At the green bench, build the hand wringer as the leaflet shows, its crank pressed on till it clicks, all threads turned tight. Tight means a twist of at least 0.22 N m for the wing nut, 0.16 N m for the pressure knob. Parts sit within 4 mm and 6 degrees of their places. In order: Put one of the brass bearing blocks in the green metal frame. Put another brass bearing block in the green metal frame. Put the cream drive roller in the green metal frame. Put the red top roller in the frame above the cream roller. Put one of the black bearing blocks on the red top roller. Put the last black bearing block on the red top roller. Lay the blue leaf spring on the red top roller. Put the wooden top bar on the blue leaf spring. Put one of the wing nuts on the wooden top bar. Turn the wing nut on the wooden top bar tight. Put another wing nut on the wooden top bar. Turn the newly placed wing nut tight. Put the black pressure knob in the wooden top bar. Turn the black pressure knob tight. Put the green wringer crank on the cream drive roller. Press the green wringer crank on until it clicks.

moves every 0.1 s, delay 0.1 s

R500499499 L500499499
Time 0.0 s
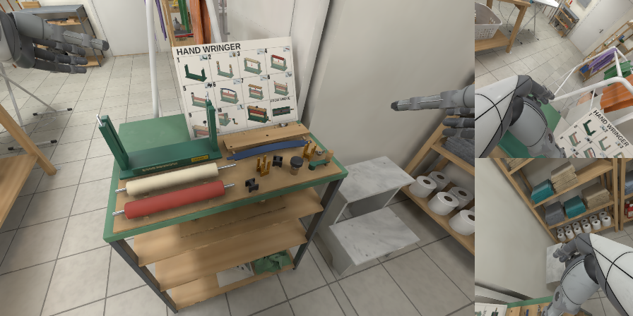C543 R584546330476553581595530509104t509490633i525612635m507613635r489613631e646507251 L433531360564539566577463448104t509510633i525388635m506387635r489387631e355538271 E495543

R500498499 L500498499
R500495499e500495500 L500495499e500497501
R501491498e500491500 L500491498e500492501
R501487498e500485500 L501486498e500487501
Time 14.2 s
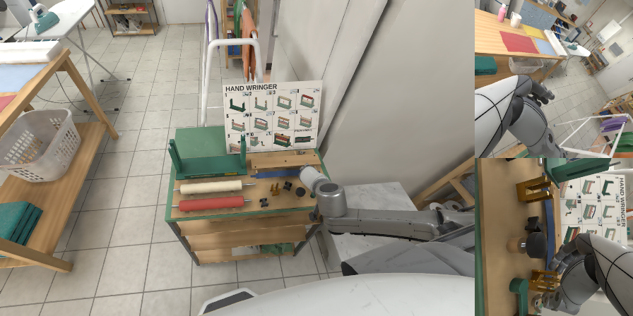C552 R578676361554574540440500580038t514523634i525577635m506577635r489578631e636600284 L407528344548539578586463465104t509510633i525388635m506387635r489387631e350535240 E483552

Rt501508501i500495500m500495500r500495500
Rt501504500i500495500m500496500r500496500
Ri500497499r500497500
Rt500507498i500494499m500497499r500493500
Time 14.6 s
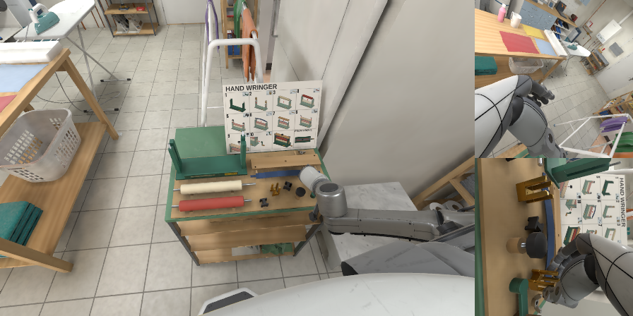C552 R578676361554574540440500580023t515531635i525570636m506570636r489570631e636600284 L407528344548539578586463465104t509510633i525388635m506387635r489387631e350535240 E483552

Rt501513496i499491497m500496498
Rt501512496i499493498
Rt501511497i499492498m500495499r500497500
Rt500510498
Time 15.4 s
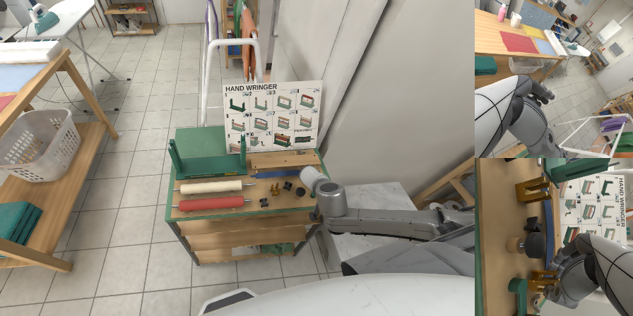C552 R578675361554574540440500580018t516534634i525568636m507568636r489562631e637599284 L407528344548539578586463465104t509510633i525388635m506387635r489387631e350535240 E483552

R494461500500499500500t501520493e508479511
R486456500500497500500t501518494i498486495e505480514
R476455501500495500500t501517495i498487496m499491497e500486517
R467455504500493500500t501516495m499492497e494492522
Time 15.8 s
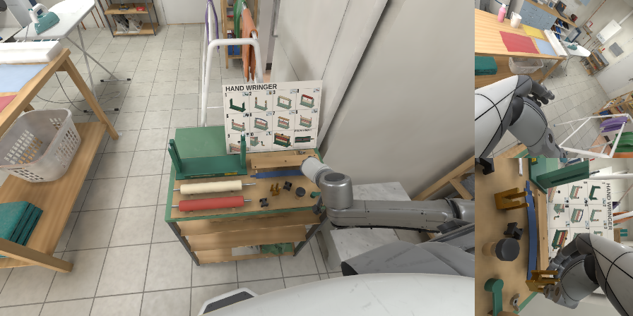C552 R575661362553574541438500579018t516534633i525568636m507569636r489562631e640592287 L407528344548539578586463465104t509510633i525388635m506387635r489387631e350535240 E483552

R461457504500492500500t501515495i498488496e490497525
R459457504500491500500t501515496e486499527
R459457505500491500500t501514496e484499529
R459457505500491500500t501516495e482499532
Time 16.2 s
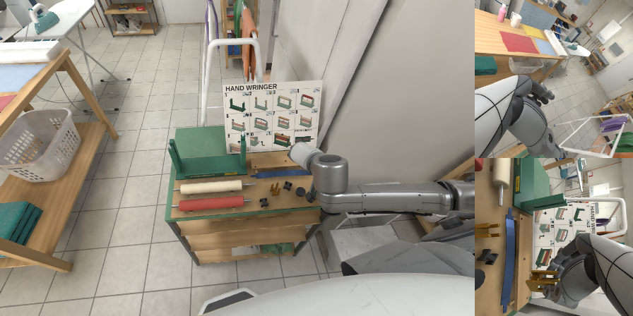C552 R560643364548574547430500571018t516534634i525568636m507568636r489562631e637589297 L407528344548539578586463466104t509510633i525388635m506387635r489387631e350535240 E483552

R459459504500491500500t501516495e479498534
R457460504500491500500t501517495
R455466505500491500500t501517495
R452476506500489500500t501517495
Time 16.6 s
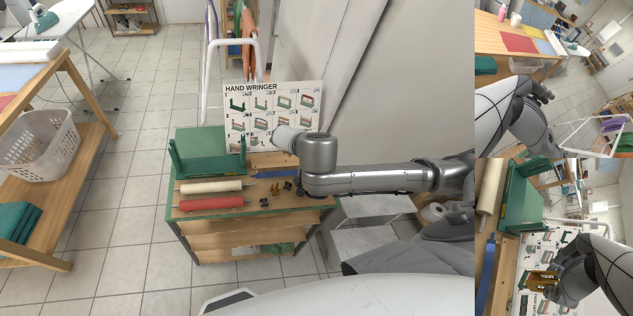C552 R541625367541574553420500561018t516533634i525568636m507568636r489562631e625589314 L407528344548539578586463466104t509510633i525388635m506387635r489387631e350535240 E483552

R448486506500488500500t501517495
R445494506500488501500t501517495
R443497507501488501500t501517495e459509528
R443499507501487501500t501517495
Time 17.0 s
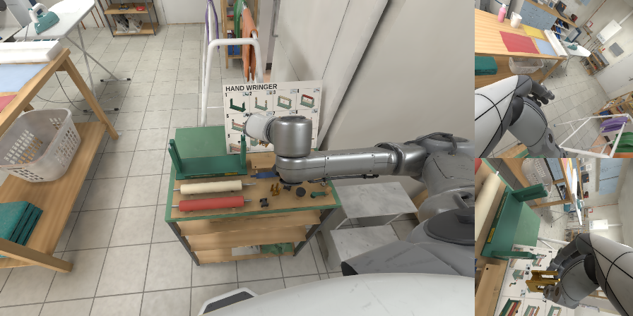C552 R519620370532574559412501547018t516533634i525568636m507568636r489562631e609594326 L407528344548539578586463466104t509510633i525388635m506387635r489387631e351535240 E483552

R443499507500487501500t501517495
R444499506500487501500t500516495
R444499507500487501500t500516495
R443499507500487501500t500516495
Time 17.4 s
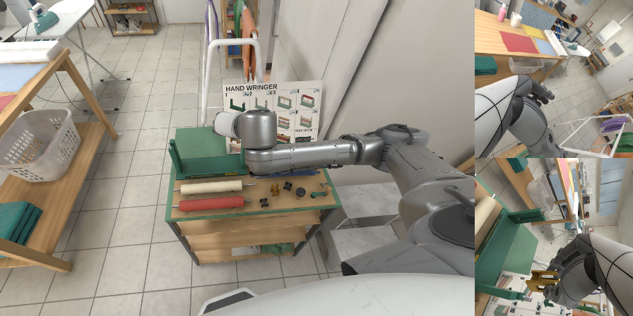C552 R495620373521574564405501530018t516533634i525568636m507568636r489562631e592595335 L407529344548539578586463466104t509510633i525388635m506387635r489387631e351535240 E483552

R444499508500487501500t500517495
R444499507500487501500t500517495e460493516
R444500507500487501500t500517495
R444501508500487501500t500517495
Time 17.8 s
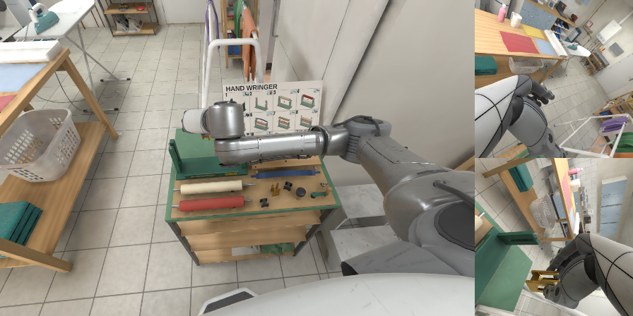C552 R474620376511574566401501515018t516533634i525568636m507568636r489562631e579594340 L407529343548539578586463466104t509510633i525388635m506387635r489387631e351535240 E483552

R448506508500487501500t500516495
R451512507500488501500t500516495
R461518505500490501500t500516495
R473522504500493502500t500516495
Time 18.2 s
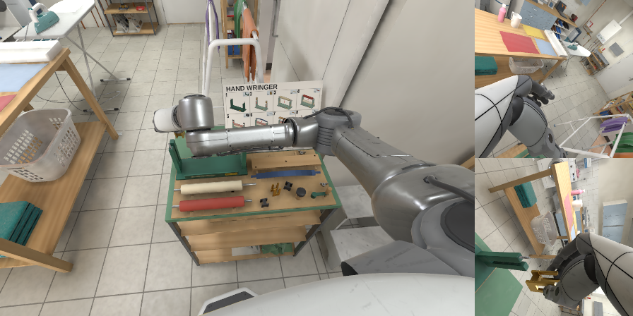C552 R451623380500574567400501498018t516533634i525568636m507568636r489562631e563592344 L407529343548539578586463466104t509510633i525388635m506387635r489387631e351535240 E483552

R486520503500496502500t500516495i499488496
R496516501t500517495
R502509500t500516495m500492496
R503504499t500516495
